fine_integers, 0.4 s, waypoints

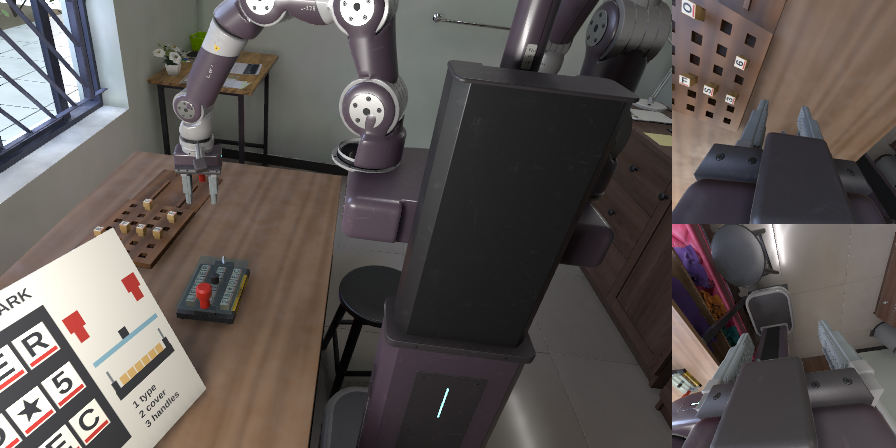R 307 -167 279, 0 0 -100, 0 -100 0, 94. L 157 545 110, 6 1 -100, 20 -98 1, 44. Base. Camera -739 223 661, 84 1 -54, 8 -99 10
30672,-16678,27943,31410,6,-2,9400,15739,54504,10961,-31240,-3090,-967,4363,0,0,0

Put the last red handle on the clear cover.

30710,-16663,27932,31404,4,-3,9400,30454,59380,10887,-30189,-7727,-1734,4363,6,18,-1
